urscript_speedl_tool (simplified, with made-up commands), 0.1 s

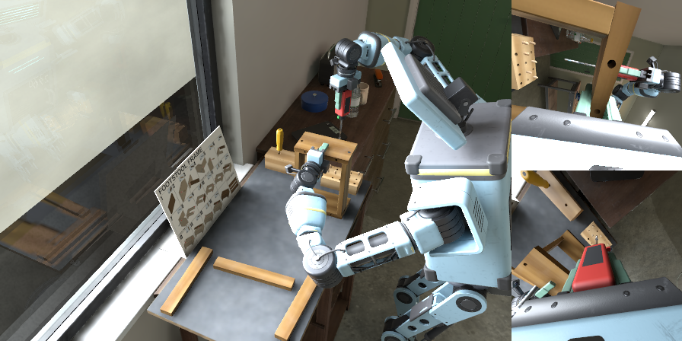R 295 873 1480, 0 100 -1, 81 1 59, 42. L 212 959 1313, 44 0 90, 0 -100 0, 18. Base. Camera 2078, -2 62 78, 100 4 0

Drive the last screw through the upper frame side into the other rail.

right: speedl(in_tool([0.000, 0.000, 0.000, 0.00, 0.00, 0.00]), a=5)
right: rq_move(181)
left: speedl(in_tool([-0.055, 0.000, -0.006, 0.00, 0.00, 0.00]), a=5)
left: rq_move(255)
set_base([0.049, 0.000, 0.00])
